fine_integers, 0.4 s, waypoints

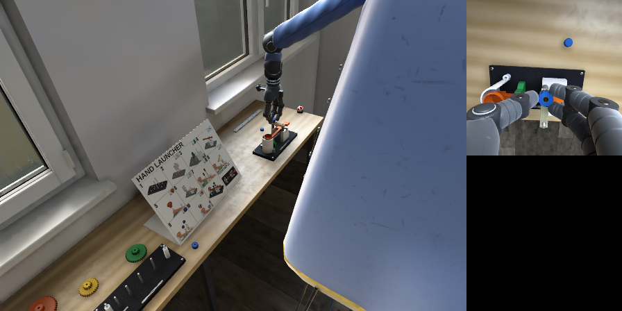R 664 -667 897, 1 0 -100, 0 -100 0, 14, tips 0 -20 177, 15 17 178, -15 17 179. Base. Camera 8 454 1701, 50 -61 -62, -81 -58 -8
66421,-66691,89711,-31415,52,-123,1426,0,-1986,17747,1517,1701,17843,-1517,1679,17861,0,0,0

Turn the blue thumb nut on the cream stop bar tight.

66461,-66659,89687,-31391,-598,-90,0,0,-763,17220,1517,1046,17530,-1517,955,17506,2,2,-2
